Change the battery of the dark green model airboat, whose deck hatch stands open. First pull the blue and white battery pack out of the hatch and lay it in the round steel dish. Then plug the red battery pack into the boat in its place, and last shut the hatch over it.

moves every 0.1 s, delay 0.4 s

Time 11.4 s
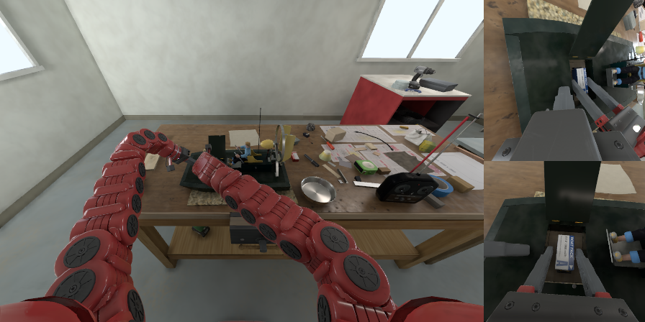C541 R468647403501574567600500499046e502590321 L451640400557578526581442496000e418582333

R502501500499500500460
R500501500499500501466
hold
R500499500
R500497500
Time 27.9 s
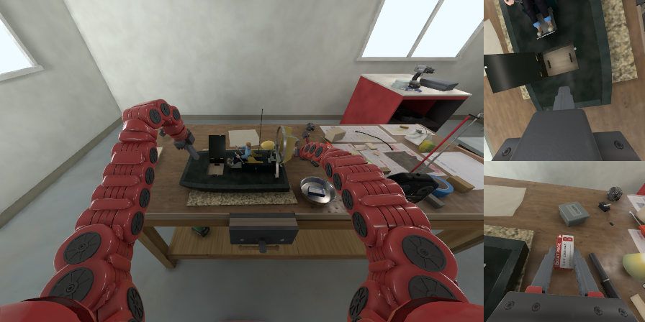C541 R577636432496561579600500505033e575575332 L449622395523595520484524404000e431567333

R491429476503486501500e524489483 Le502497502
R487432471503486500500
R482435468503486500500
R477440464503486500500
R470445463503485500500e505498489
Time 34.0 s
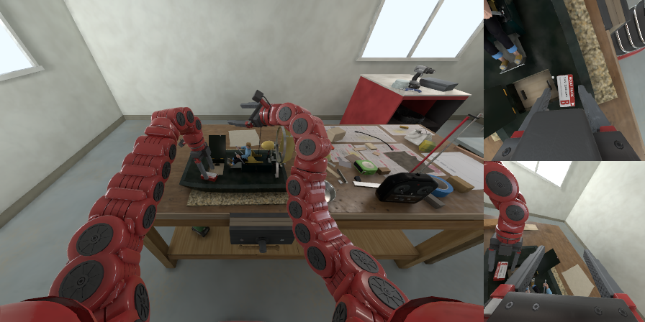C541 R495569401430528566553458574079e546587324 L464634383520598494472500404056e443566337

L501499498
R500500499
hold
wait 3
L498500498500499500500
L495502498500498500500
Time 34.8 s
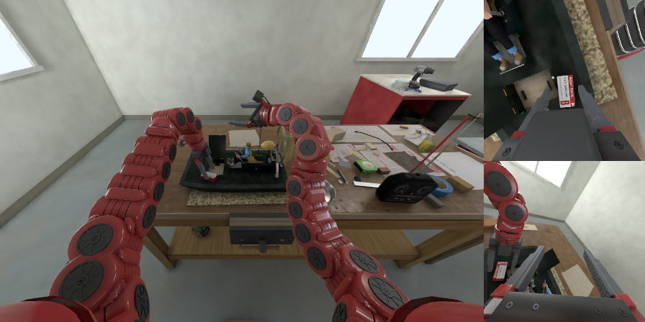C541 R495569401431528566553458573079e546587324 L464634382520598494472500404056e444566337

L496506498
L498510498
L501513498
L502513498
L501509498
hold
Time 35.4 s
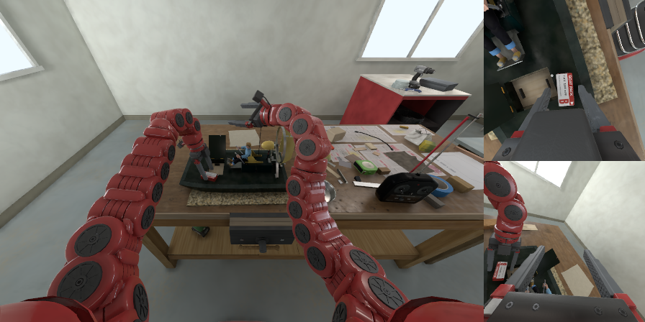C541 R495569401431528566553458573079e546587324 L463636382520598494474500403056e442567337

hold
L500498498500500500460
L500498498500500500460
L500498498500500500460
L500499498501500500460
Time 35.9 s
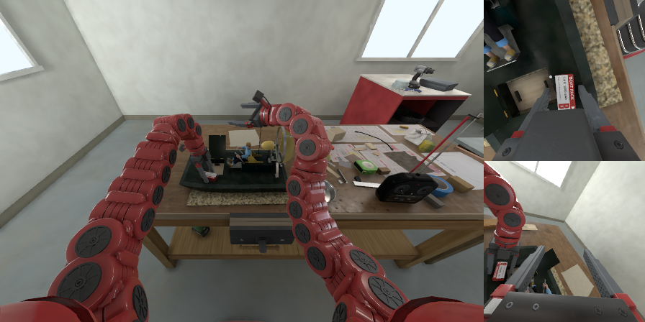C541 R495569401431528566553458573079e546587324 L463640382520598494474500403056e443570337

L500499498501500500466
hold
hold
hold
L501487498
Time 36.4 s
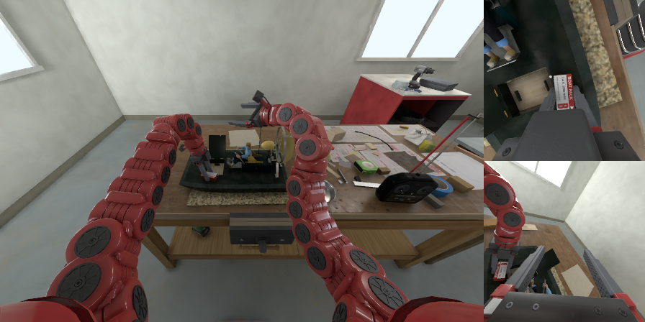C541 R495569401431528566553458573079e546587324 L463640382520598495474500403033e442570337

L501475499500499500500
L502467504501492500500
L503470509501484500500e505481503
L505483514502475500500e504493501
L505496517502471500500e503506500
L505504517503468499500e502507499
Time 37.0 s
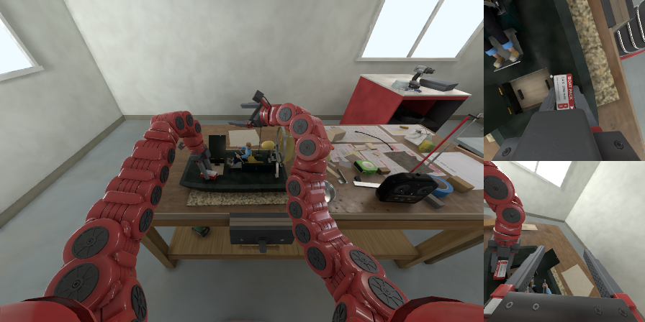C541 R495569401431528566553458573079e546587324 L463634383520598495476500403033e442566336

L505505516502467499500e503511499
L505503514502466499500e505508499
Re502500502 L504501513502466500500e507514500
L504500513501467500500e510511501
R500499498 L503500511501467499500e509507501
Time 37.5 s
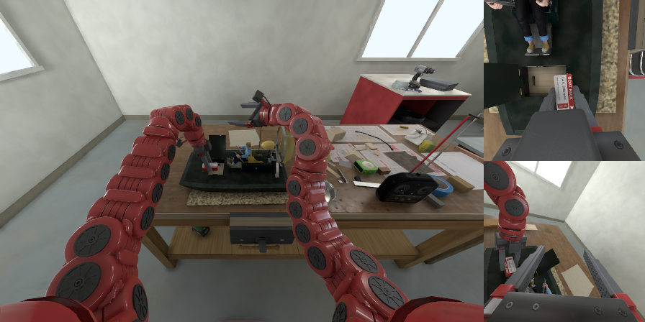C541 R495569401431528566553458573079e546587324 L465631390520598506516503401033e443565336

L502499511501467499500
L502498510502466499500
L502499508502466498500
L502499507502467498500
L502498507502467497500e510506500
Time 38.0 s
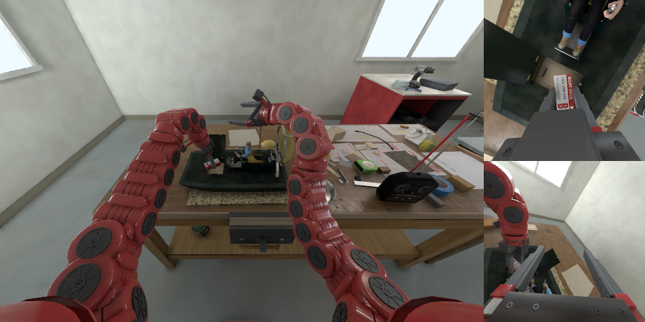C541 R495569401431528566553458573079e546588323 L467633395515597516561504421033e446570335

Re504500502 L502498507502467497500e512508500
L501498506503467497500
L501500505503468497500
L501510503503472497500
L501520502502478498500
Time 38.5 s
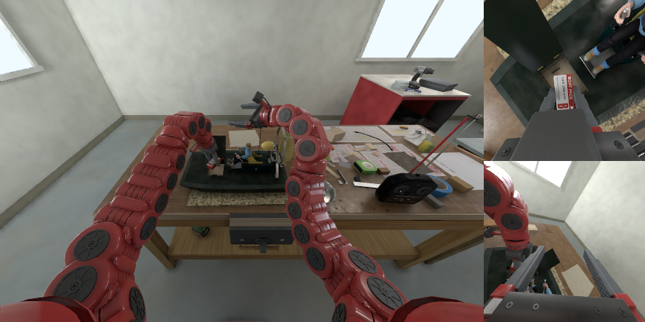C541 R495569401431528566553458573079e546587324 L467632399508597524591503459033e450571334

L500527501502487499500
L500526500
L500519498
hold
hold
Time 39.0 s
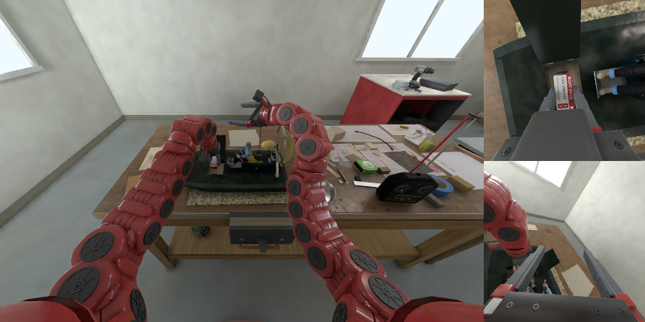C541 R495569401431528566553458573079e546587324 L468637402501596530600500495033e454577333

hold
hold
hold
hold
L500498499
L500498500
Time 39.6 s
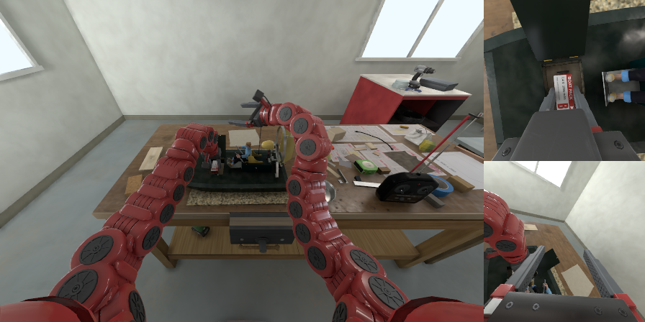C541 R495569401431528566553458573079e546587324 L468642401501595530600500496033e454580333

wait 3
L500498500500497500500
L500499501500496499500
L501501501500496500500
L501504499
hold
L500502496500500500500
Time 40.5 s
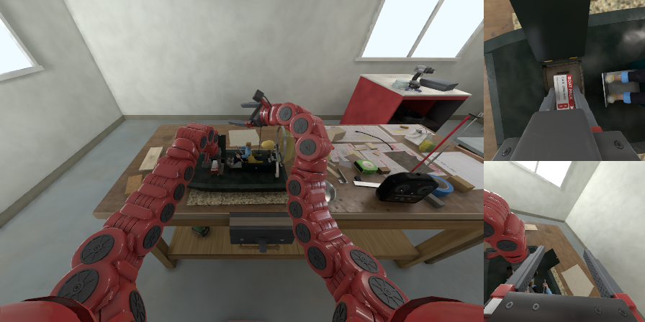C541 R495569401431528566553458573079e546587324 L468642402501595530600500498033e454580333

L500500496499500500500
L500501496496500500500
L499502497494500500500
L500503497492500500500
L500504498493500500500
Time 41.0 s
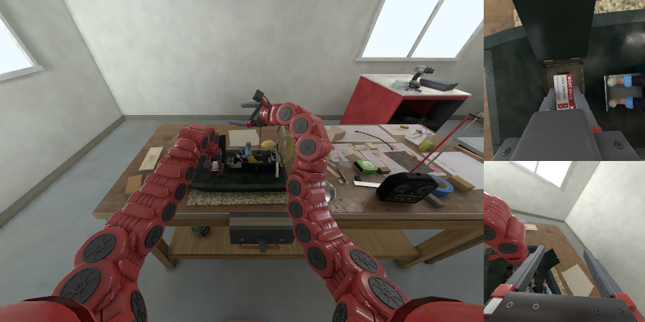C541 R495569401431528566553458573079e546587324 L468644402500595530600500500033e454581333

L501505498495500500500
R500499499 L501507497497500500500
L500508497
L500511497
R500499500 L500513497
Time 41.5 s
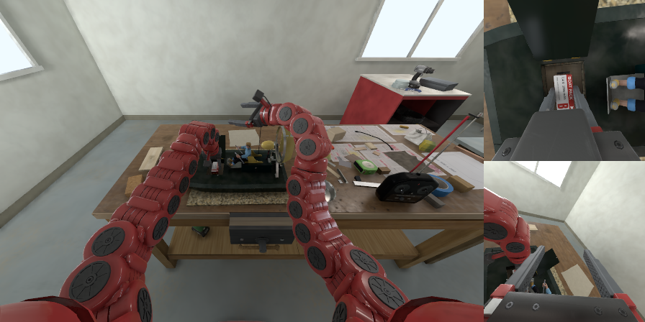C541 R495569401431528566553458573079e546587324 L468645402500598522600500500033e457576338

L500514497
L500514497
hold
R500500500
L500506497
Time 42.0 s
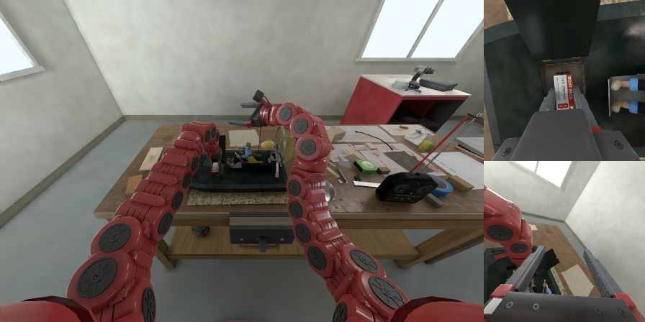C541 R495568402431528566553458573079e546587325 L468646403500598522600500500033e457577339

L501502497
L501499498
L500497498
L500495498
L500494498
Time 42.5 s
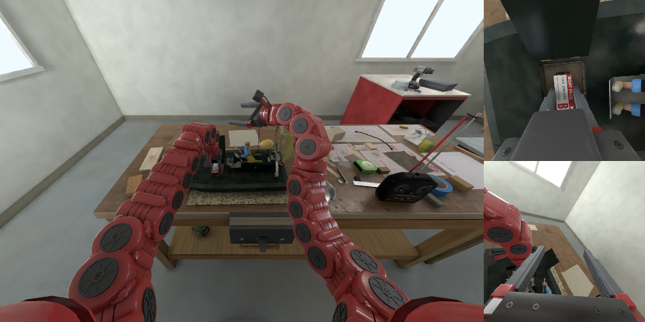C541 R495569402431528566553458573079e546587325 L468647402500598521600500500033e457577339

hold
L500494497
hold
hold
hold
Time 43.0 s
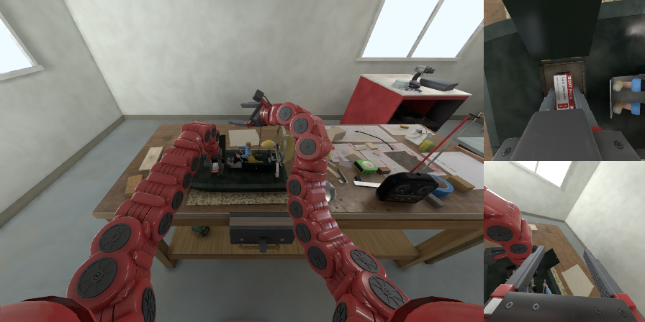C541 R495569401431528566553458573079e546587323 L468646402500598521600500500033e457576338

L500498498500500500500
hold
hold
hold
L500498498500500500513
hold
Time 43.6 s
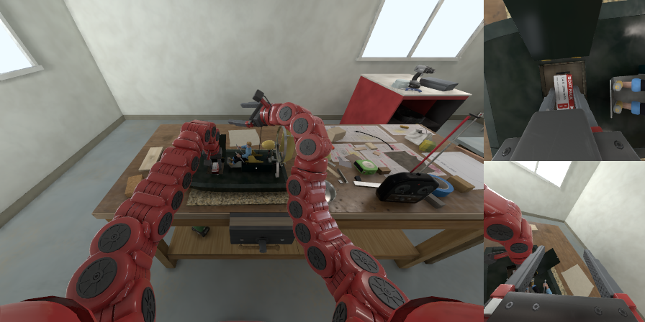C541 R495569401431528566553458573079e546587324 L468646402500598521600500500033e457576338

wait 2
L500498498
L500489498499500500500
L500477498e503489503
L498466498499497497500e500486504
L495461500500492493493
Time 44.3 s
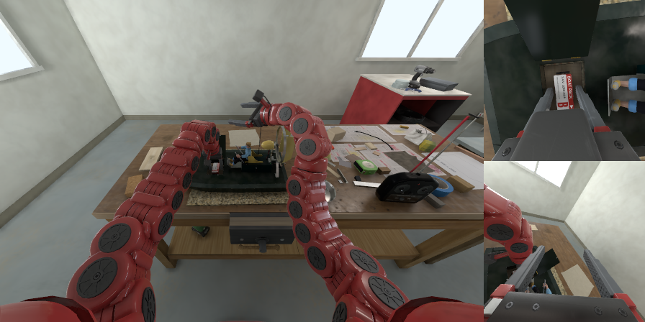C541 R495569401431528566553458573079e546587324 L468645402500598521600500500046e457576339

L491468501500486487500
L487479505500480482488
L484490506499476478500
L483495508498475477495
L483495508498474476500
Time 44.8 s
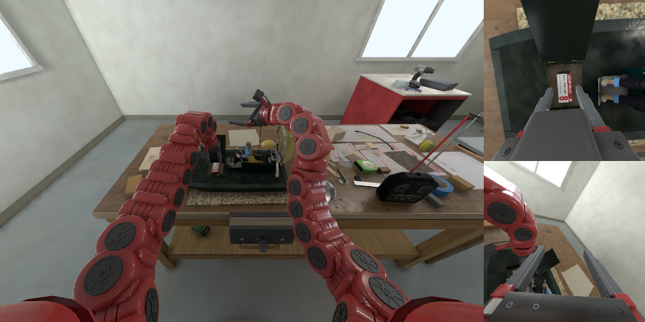C541 R495568401431528566553458573079e546587324 L467633402505598521599493507042e455572339

L483496509499474476496
L482496509499474476500
L483496510499475476495
L484496510498476476500
L484495510498476476496
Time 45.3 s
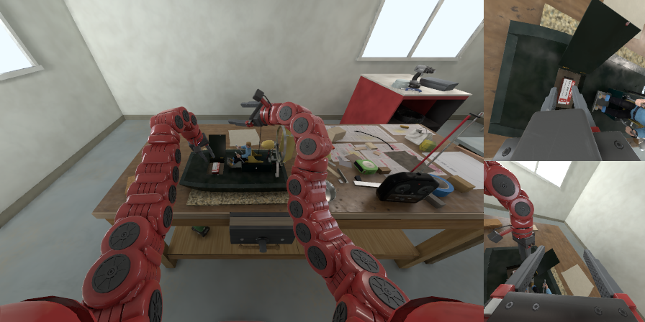C541 R495568401431528566553458573079e546587324 L460630406529593525583463542025e441574339

L483495511498476476500
L484495512498476476495
L485495513497477476500
L486495512497478476500
L487495513497478476500
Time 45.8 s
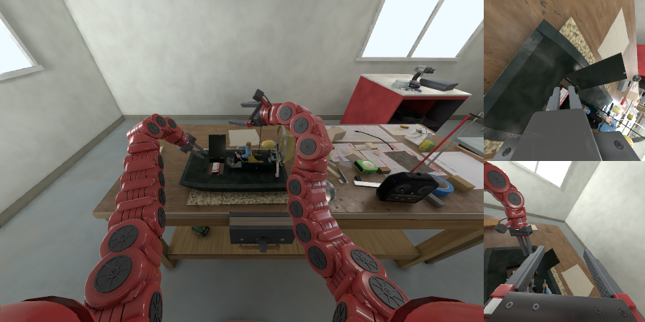C541 R495568401431528566553458573079e546587324 L453629411548580536546442567016e428581337

L488495514498478476496
L489496514497479476500
L491497515497480476495
L492497515497480477500
L495498514496481477500e498521496
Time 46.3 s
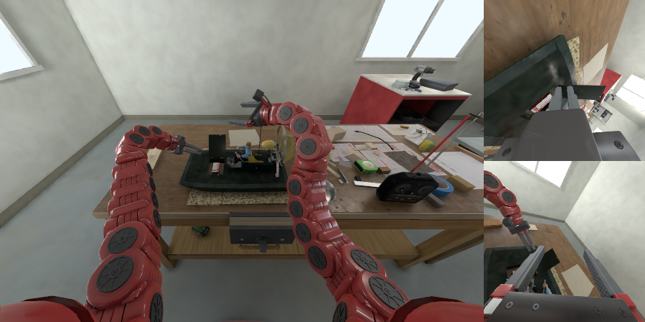C541 R495568401431528566553458573079e547587324 L447627417559563551500437578004e420587334

L497497516496481477500
L500497516497482477500
L504498517497482477500
L507499518497483477500
L513501518496484477500
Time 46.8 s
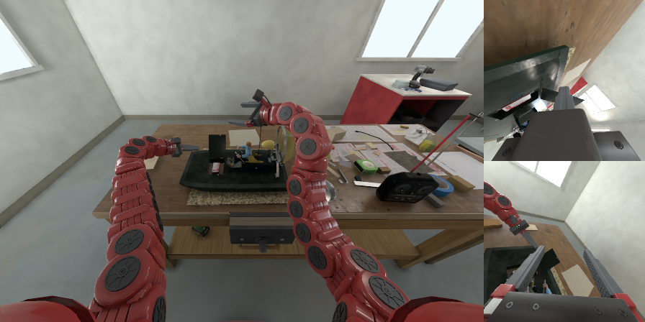C541 R495568401431528566553458573079e546587324 L443627424561545565458449575000e418595331

L517501519497484478500
L525503515498487482500
L532504510498491488500
L530498495494497494500
L523486481489502499500
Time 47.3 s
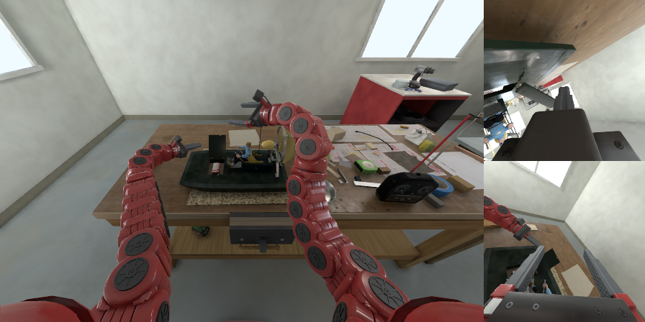C541 R495569401431528566553458573079e546587324 L446627432556530577428472563000e424604331

L514482467481506502500
L509483458475509504500
L509489454470510505500
L510495451469509508500e508447508
L512498450470507512500
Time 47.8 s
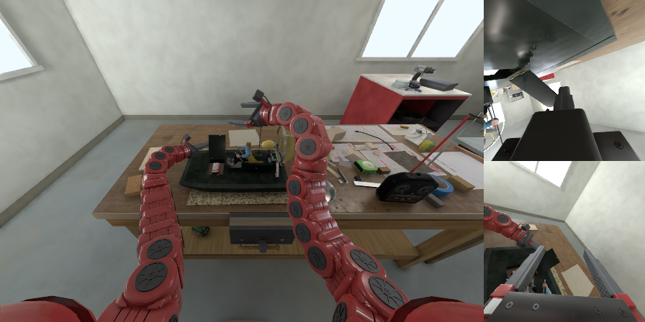C541 R495569401431528566553458573079e546587324 L456626430555533576422487562000e432607329

L511499449473505516500
L507505449474503519500
L506511450474503520500
L503521456476502519500e531481508
L501527464479502517500e533484510
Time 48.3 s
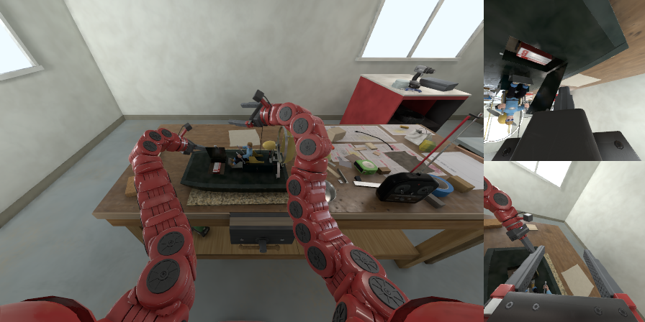C541 R496569401431528566553458573079e546587324 L460623411555567550430505571000e437588330

L500530473484502512500e528489507
L500527481e521496503
L499522488496501503500e514500500
L500518493e510502499
L500513497e507499500
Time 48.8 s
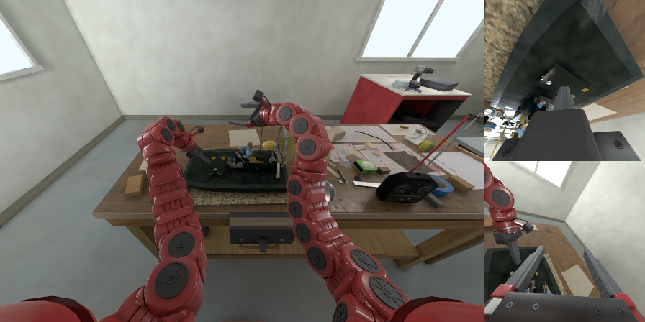C541 R495569401431528566553458573079e546587324 L462632394536590525429509570000e449582331

L501512498e506501503
Le503500502
L500507498
hold
hold
